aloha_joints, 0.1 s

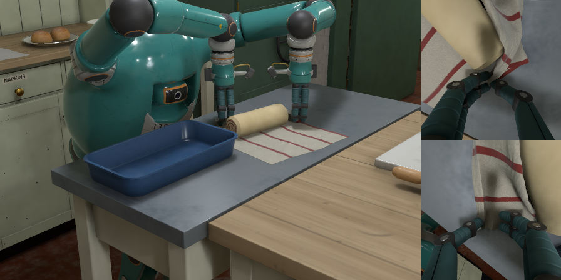R joints 147 52 -92 123 113 -74 133, 363 -23 17, 0 0 -100, 82 -58 0, 28, tips 0 -23 146, 12 22 147, -12 21 147. L joints 127 60 -77 101 -76 92 -161, 512 107 24, 0 0 -100, -64 77 0, 0, tips 0 6 147, 12 -8 147, -12 -7 148. Torso joints 321. Base. Camera 1376 -1103 521, -65 67 -36, 72 70 -2
[2.219, 1.046, -1.349, 1.760, -1.332, 1.608, -2.810, 0.00, 0.000, 0.006, 0.147, 0.012, -0.008, 0.147, -0.012, -0.007, 0.148, 2.565, 0.900, -1.613, 2.151, 1.978, -1.296, 2.313, 0.22, 0.000, -0.023, 0.146, 0.012, 0.022, 0.147, -0.012, 0.021, 0.147, 0.321, 0.000, 0.000, 0.000]

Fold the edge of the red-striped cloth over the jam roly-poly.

[2.219, 1.046, -1.349, 1.759, -1.332, 1.609, -2.811, 0.00, 0.000, 0.003, 0.146, 0.012, -0.002, 0.147, -0.012, 0.000, 0.147, 2.557, 0.903, -1.614, 2.151, 1.977, -1.289, 2.309, 0.12, 0.000, -0.017, 0.146, 0.012, 0.016, 0.147, -0.012, 0.015, 0.147, 0.321, 0.000, 0.000, 0.000]
